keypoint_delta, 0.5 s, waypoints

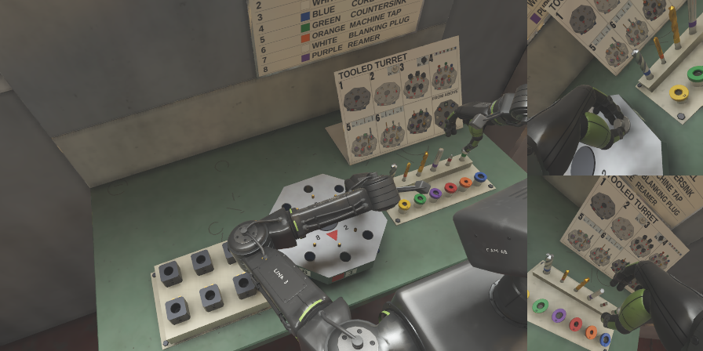R 443 728 668, 0 100 0, -35 0 94, 48, tips 15 15 124, 24 78 125, 6 78 125, -10 40 66, -22 39 59. L 194 840 561, 0 100 1, 8 1 -100, 9, tips 15 -33 124, 24 -58 125, 6 -57 125, -10 -43 56, -22 -42 51. Base. Camera 929, -7 78 63, 100 10 0

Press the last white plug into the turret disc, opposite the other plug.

R500501502501500500501500500t500500500i500500500m500500500r500500500l501500500 L501495501500499508501499489t503483494i499506498m499508497r500500500l500500500 B500500500
